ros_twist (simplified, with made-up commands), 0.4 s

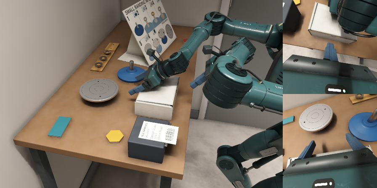R 634 -14 56, 79 1 -61, 1 -100 1, 100. L 401 16 115, 64 0 -77, 0 -100 0, 0. Base. Camera 421 780 609, 19 -79 -59, -97 -24 1

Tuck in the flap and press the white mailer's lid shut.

right_twist: {linear: {x: 0.000, y: 0.000, z: 0.001}, angular: {x: 0.00, y: -0.04, z: 0.00}}
right_gripper: {position: 0.100}
left_twist: {linear: {x: -0.002, y: 0.000, z: 0.003}, angular: {x: 0.00, y: 0.02, z: 0.00}}
left_gripper: {position: 0.000}
cmd_vel: {linear: {x: 0.000, y: 0.000}, angular: {z: 0.000}}
